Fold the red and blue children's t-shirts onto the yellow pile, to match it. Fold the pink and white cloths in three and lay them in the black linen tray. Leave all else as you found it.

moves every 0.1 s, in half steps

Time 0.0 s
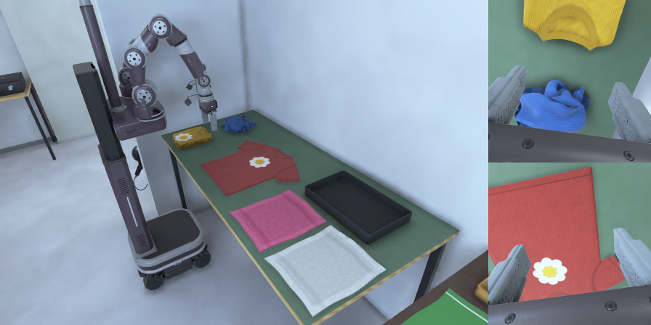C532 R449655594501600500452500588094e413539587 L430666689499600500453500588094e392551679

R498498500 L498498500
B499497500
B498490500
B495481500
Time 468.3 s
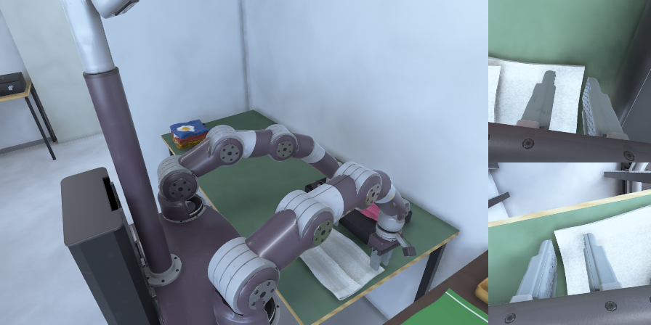C532 R594708418495600497412494452033e554606388 L565709463494600498588506548033e517607447

R500512500 L498514500
R498508499 L500506500
R498502499
hold
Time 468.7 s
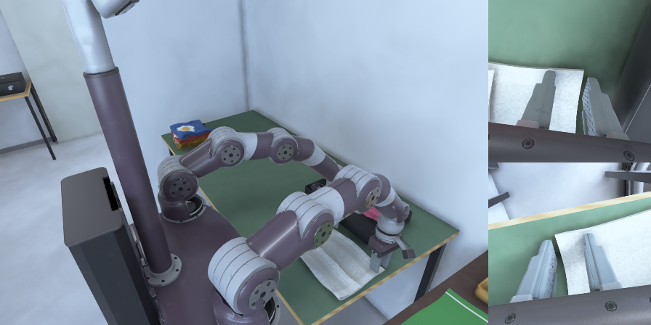C532 R594711418495600497412494452033e554608388 L565711463494600498588506548033e517609448

L498498499
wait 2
R498500500 L498500499
R498502499 L498504499
R498504499 L498504500
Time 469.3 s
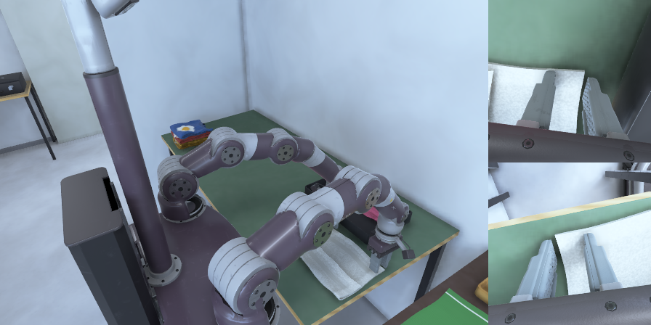C532 R594711418495600497412494452033e554608388 L565712463494600498588506548033e517610447

R500504498 L498504500
R498504500
R498504500 L498504499
L498504499
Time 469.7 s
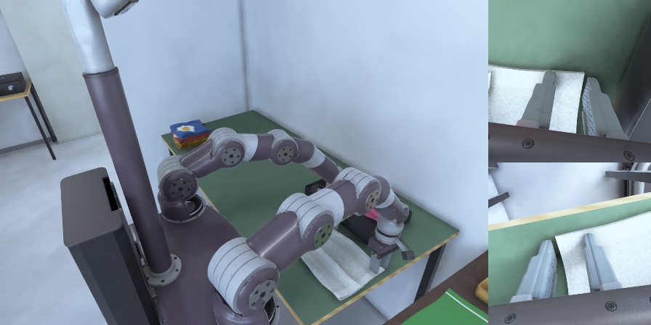C532 R594712418495600497412494452033e554609388 L565713463495600499588505548033e517611448

L498504499
L498504499
R498502499 L498504500
R498504499
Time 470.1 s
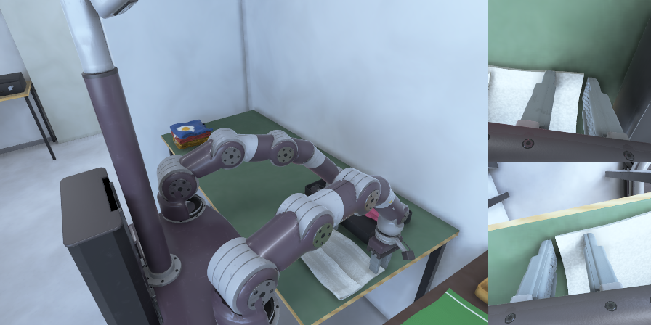C532 R594712418495600497412494452033e554610388 L565713463494600498588506548033e517611448

hold
R498502499
hold
L498504499
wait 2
R493502496500500500467 L493504496500500498490
R485502491 L486504493500500498490
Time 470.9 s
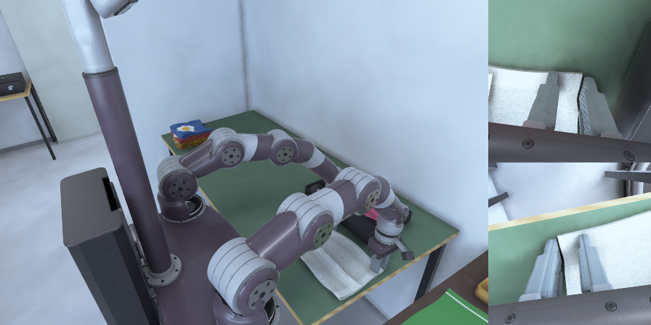C532 R593712417495600497412494452007e554609388 L565713463495600498588505548023e517611448

R483502490 L481504490500500500490
R483504490 L483504490500500500490
R488504493 L486504493500500500490
L493504498500500500490
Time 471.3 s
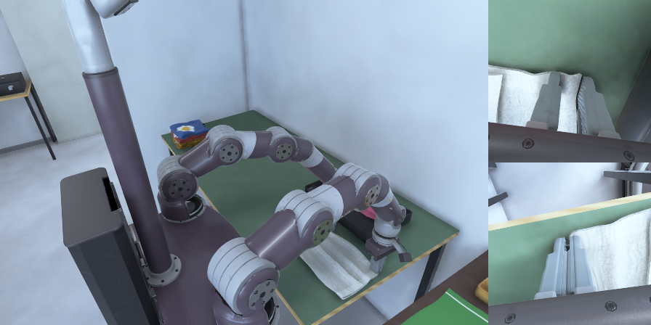C532 R591712416495600497412495452004e554606388 L562713462495600498588505547022e516608447

hold
R495504497
L496504499500500500493
L496504499500500500494
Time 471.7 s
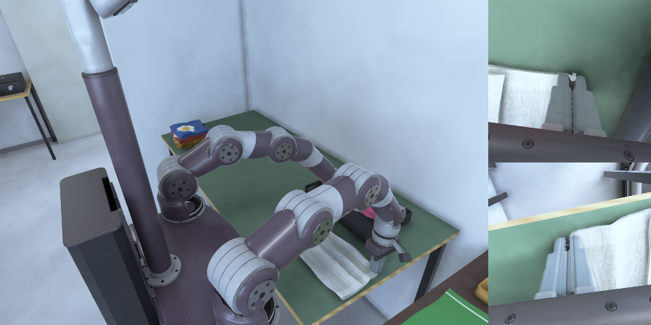C532 R591712416495600497412495452004e554606388 L562713461495600498588505547005e516608447

hold
hold
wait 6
R495500497500500498500 L498502499502498500500
R495496497 L498498499
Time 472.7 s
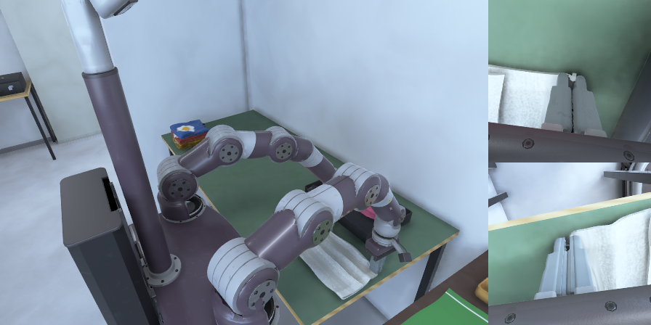C532 R591712416496600497412495452004e553606388 L562713461495600498588505548006e516608447

R495488497501500498500 L496490499501500496500
R495480497503500495500 L495482497502500493500
R493472496504500493500 L493476498502500493500
R490468494504500493500 L493472496502500493500
